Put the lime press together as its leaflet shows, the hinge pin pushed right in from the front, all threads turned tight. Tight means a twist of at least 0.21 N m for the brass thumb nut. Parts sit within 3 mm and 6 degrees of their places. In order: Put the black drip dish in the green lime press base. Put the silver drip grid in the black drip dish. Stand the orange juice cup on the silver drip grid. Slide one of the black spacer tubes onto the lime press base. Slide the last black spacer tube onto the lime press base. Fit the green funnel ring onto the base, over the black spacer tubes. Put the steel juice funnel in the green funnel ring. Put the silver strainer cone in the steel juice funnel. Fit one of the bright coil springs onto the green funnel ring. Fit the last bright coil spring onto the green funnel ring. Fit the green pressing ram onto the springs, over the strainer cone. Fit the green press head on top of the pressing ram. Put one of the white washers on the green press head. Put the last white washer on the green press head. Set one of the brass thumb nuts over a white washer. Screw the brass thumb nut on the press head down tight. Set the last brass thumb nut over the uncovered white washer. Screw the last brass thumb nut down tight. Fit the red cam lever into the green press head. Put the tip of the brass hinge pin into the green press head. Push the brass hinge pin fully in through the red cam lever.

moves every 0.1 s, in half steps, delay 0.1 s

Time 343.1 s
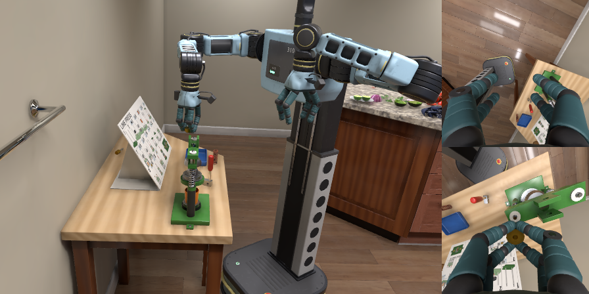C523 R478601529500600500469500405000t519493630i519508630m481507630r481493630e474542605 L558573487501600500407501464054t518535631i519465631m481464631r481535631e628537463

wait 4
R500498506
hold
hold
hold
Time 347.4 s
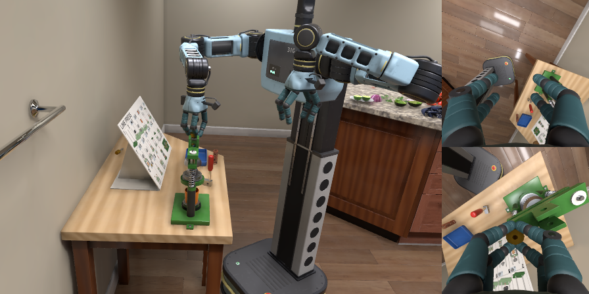C523 R483605527500600500446500416000t519494630i519507629m481506630r481493630e475544603 L558573487501600500407501464054t518535631i519465631m481464631r481535631e628537463

R501498501500644500500
R501498501499646501500
R501498501499646501500
R501498501499646501500
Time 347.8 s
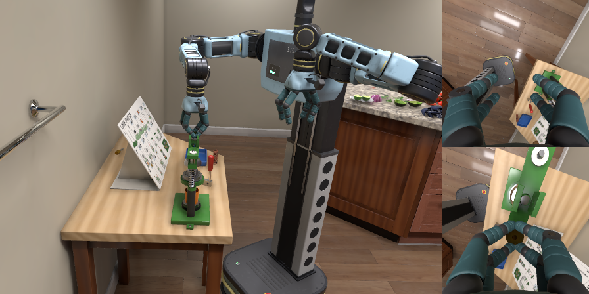C523 R483605527500600500403500477000t520494629i519506629m481504629r481495629e475545603 L558573487501600500407501464054t518535631i519465631m481464631r481535631e628537463

R501498501500646500500
R501498501500646500500
R501498501500648500500
R501498501500648500500
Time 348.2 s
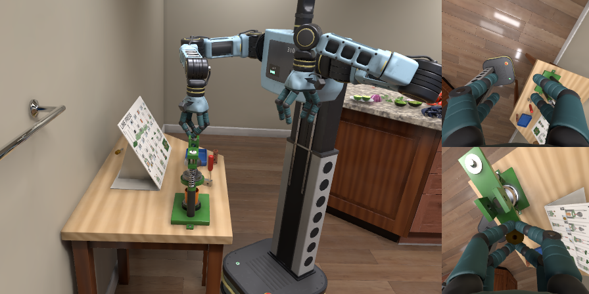C523 R483605527500600500415500552000t520494629i519506629m481504629r481496629e475546603 L558573487501600500407501464054t518535631i519465631m481464631r481535631e628537463

R500498500500648500500
R500498500500646500500
R500498500500646500500
R500498500500646500500
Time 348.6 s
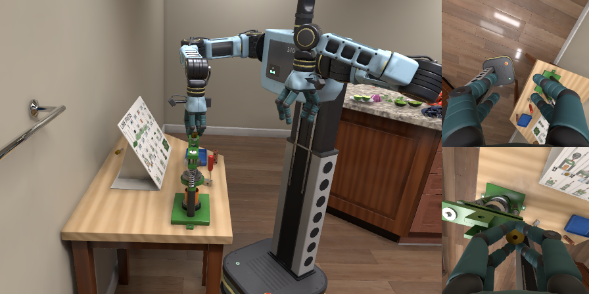C523 R483605527500600500477500597000t520494629i519506629m481504629r481496629e475547604 L558573487501600500407501464054t518535631i519465631m481464631r481535631e628537463

R499498501500648500500
R499498501501648501500
R499498501501648501500
R499498501500646500500
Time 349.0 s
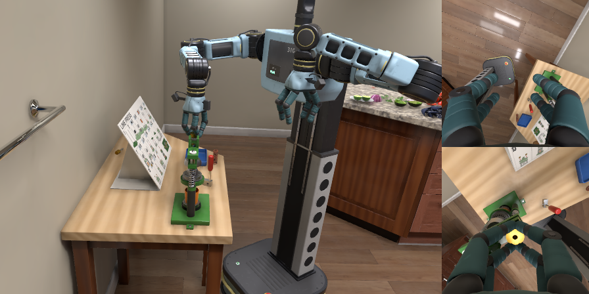C523 R483605527500600500553500585000t520494629i519506629m481504629r481496629e475548604 L558573487501600500407501464054t518535631i519465631m481464631r481535631e628537463

R499498501500646500500
R499496501500646500500
R500496503500646500500
R500496503500648500500
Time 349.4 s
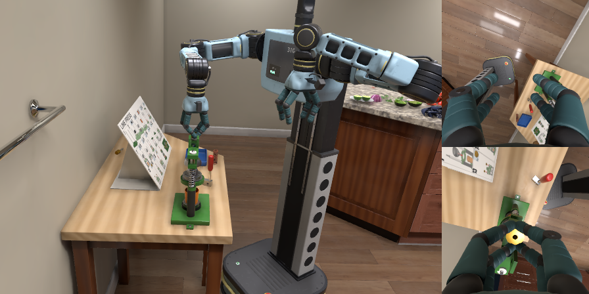C523 R483605527500600500597500522000t520494629i519506629m481504629r481496629e476549603 L558573487501600500407501464054t518535631i519465631m481464631r481535631e628537463

R500496503499648501500
R500498503500648500500e501504499
R500498503500646500500t499505498i500490496m500492496r500507496
R500498503500640500500t499497501i500501500m500503500r500497500
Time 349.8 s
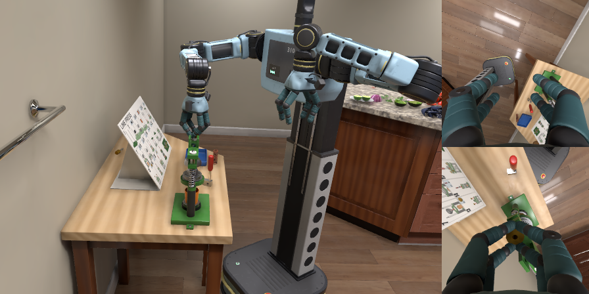C523 R483605527500600500584500446000t520494629i519506629m481504629r481496629e476550604 L558573487501600500407501464054t518535631i519465631m481464631r481535631e628537463

R500496503500602500500t499491502i500508502m500510502r500489502
R500498503500560500500t499491502i500509502m500511502r500489502
Rt499492501i500510502m500511502r500489502
Rt500497500i500507501m500505501r500493501
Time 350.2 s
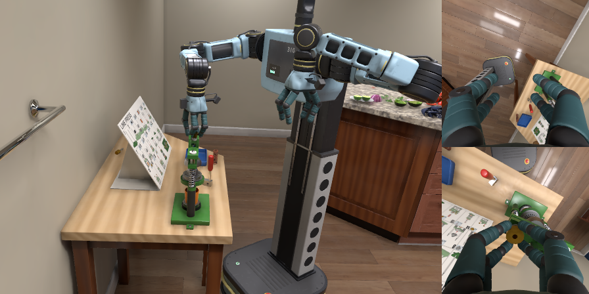C523 R483605527500600500545500411012t519486631i519513631m481513631r481487631e476551603 L558573487501600500407501464054t518535631i519465631m481464631r481535631e628537463

Ri500503500m500501500r500498500
Rt500501500i500499500r500501500
R501498504500492500500
R501498504500452500500
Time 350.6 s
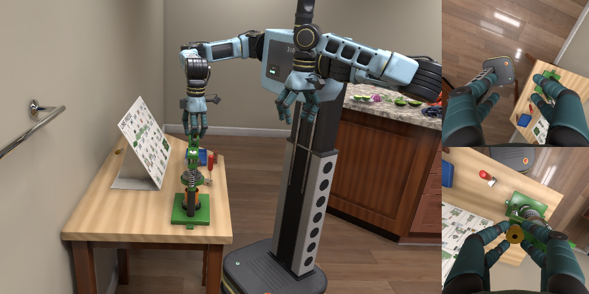C523 R483605527500600500544500410017t519484631i519517631m481516631r481483631e476551603 L558573487501600500407501464054t518535631i519465631m481464631r481535631e628537463

R501498504500404500500
R500500503500364500500
R500500503500344500500
R500500503500336500500
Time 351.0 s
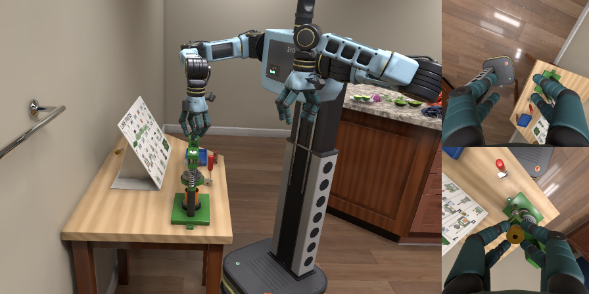C523 R483605527500600500581500441015t519484631i519516631m481516631r481484631e476550603 L558573487501600500407501464054t518535631i519465631m481464631r481535631e628537463

R503500503500334500500
R503500503500334500500
R501500504500334500500
R500498503500334500500
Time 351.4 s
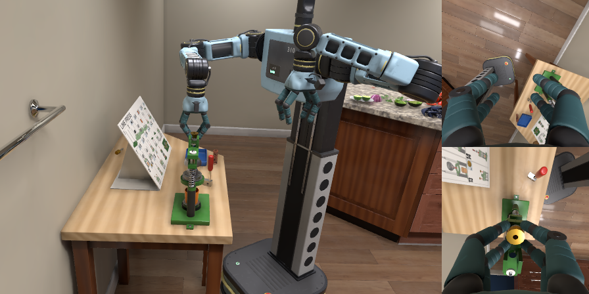C523 R483605527500600500597500525015t519484631i519516631m481516631r481484631e476549603 L558573487501600500407501464054t518535631i519465631m481464631r481535631e628537463

R500498503500336500500
R500500503500336500500
R501500504499334499500
R501500504499334499500
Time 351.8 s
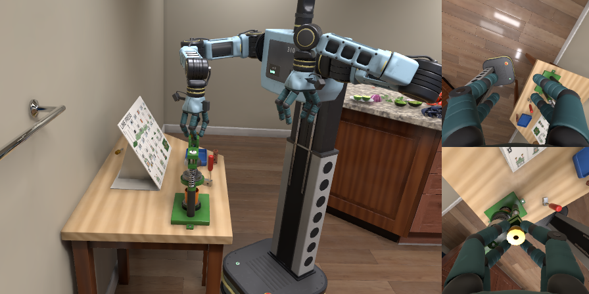C523 R483605527500600500542500591015t519484631i519516631m481516631r481484631e475547603 L558573487501600500407501464054t518535631i519465631m481464631r481535631e628537463

R501500504499334499500
R500500503500334500500
R500500503500334500500
R501498501500334500500
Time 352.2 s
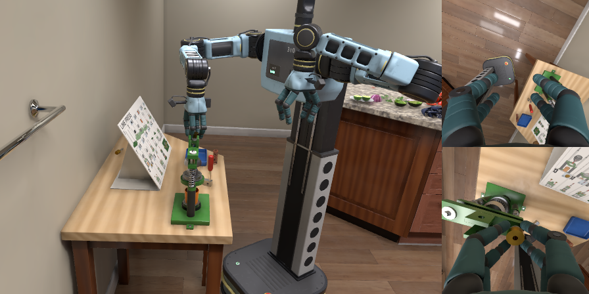C523 R483605527500600500455500589015t519484631i519516631m481516631r481484631e475547603 L558573487501600500407501464054t518535631i519465631m481464631r481535631e628537463

R501498501500336500500
R501500504499336499500
R501500504499336499500
R501500504499334499500
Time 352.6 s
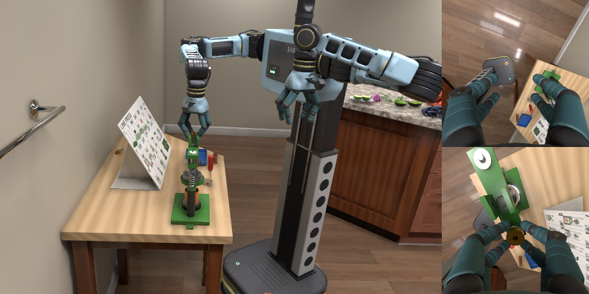C523 R483605527500600500402500522015t519484631i519516631m481516631r481484631e475546603 L558573487501600500407501464054t518535631i519465631m481464631r481535631e628537463

R500500503500334500500
R500500503500334500500
R500500503500334500500t500506500i500494500m500495500r500505500
R500500503500334500500
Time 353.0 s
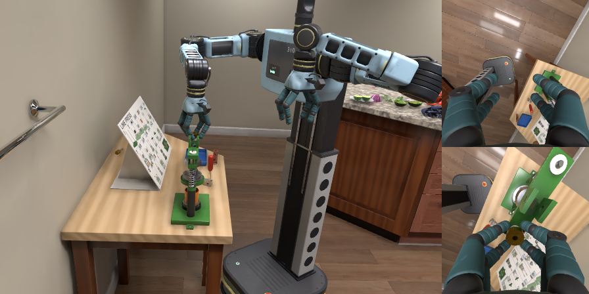C523 R483606527500600500422500438015t519485631i519515631m481516631r481484631e475545603 L558573487501600500407501464054t518535631i519465631m481464631r481535631e628537463

R500500503500342500500t500506500i500494500m500495500r500505500
R500498503500384500500t500500499i500494500m500495500r500505500
R500498503500432500500t500498500i500499500m500495500r500501500
Ri500500499m500495500
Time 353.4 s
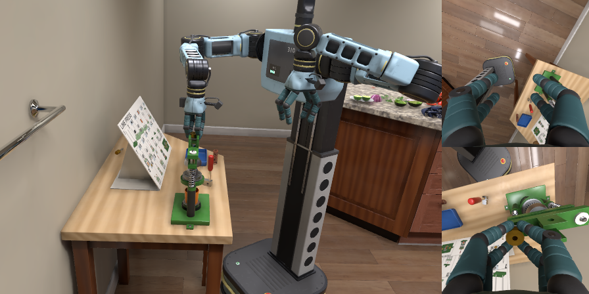C523 R483606527500600500488500401003t519490631i519509632m481509631r481490632e475544603 L558573487501600500407501464054t518535631i519465631m481464631r481535631e628537463

Rt500502499i500494497m500497498r500505498
Rt500508497i500486494m500490495r500513495
Rt500512495i500480491m500484491r500519491
R501498504500508500500t500512495i500480490m500483491r500519490
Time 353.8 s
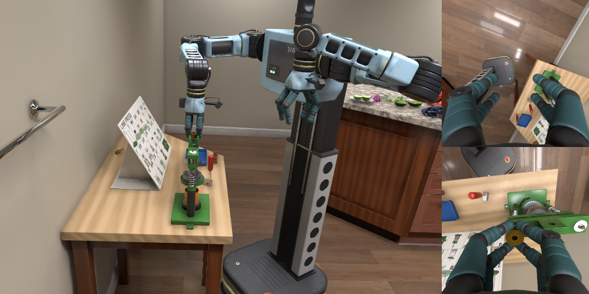C523 R483606527500600500495500400000t519492630i519507630m481506630r481492631e475544603 L558573487501600500407501464054t518535631i519465631m481464631r481535631e628537463

R501498504500546500500t499509496i500483492m500486493r500516492
R501498504500590500500t499509496i500483491m500486492r500517491
R501498504500628500500i500483491
R501498504500644500500m500485492
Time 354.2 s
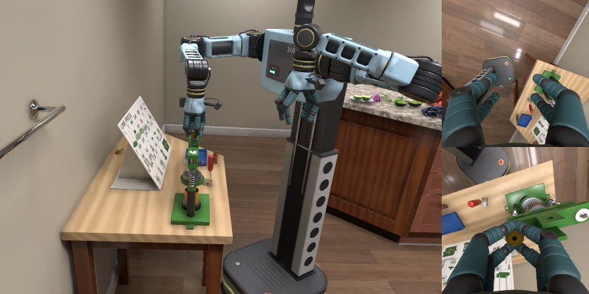C523 R483606527500600500469500405000t520495629i519504630m481504629r481495630e475545603 L558573487501600500407501464054t518535631i519465631m481464631r481535631e628537463

R501498504499652501500
R501498504499652501500
R503496503499654501500
R503496503500654500500
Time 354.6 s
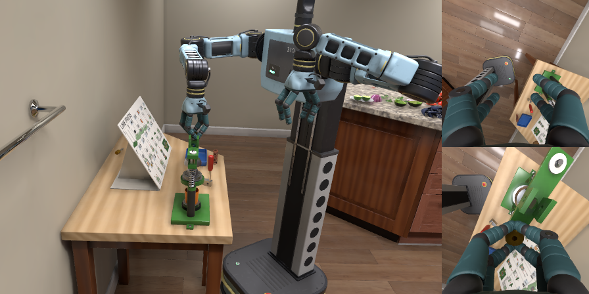C523 R483606527500600500410500457000t520495629i519504630m481504629r481495630e475545603 L558573487501600500407501464054t518535631i519465631m481464631r481535631e628537463

R503496503500654500500
R503498503500654500500
R501496501499654501500e500500500
R501496501499654501500
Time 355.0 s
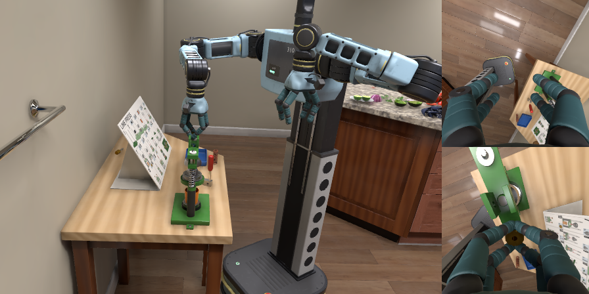C523 R483606527500600500407500537000t520495629i519504630m481504629r481495630e475546603 L558573487501600500407501464054t518535631i519465631m481464631r481535631e628537463

R501496501499654501500
R501496501500654500500
R500496500500654500500
R500496500500654500500
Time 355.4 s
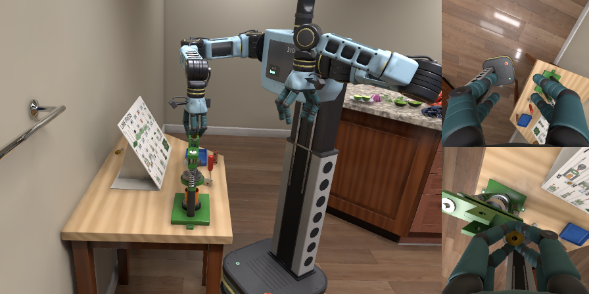C523 R483606527500600500464500593000t520495629i519504630m481504629r481495630e475547604 L558573487501600500407501464054t518535631i519465631m481464631r481535631e628537463

R500496500500654500500
R500496500500654500500
R500496500500654500500
R500496500500654500500
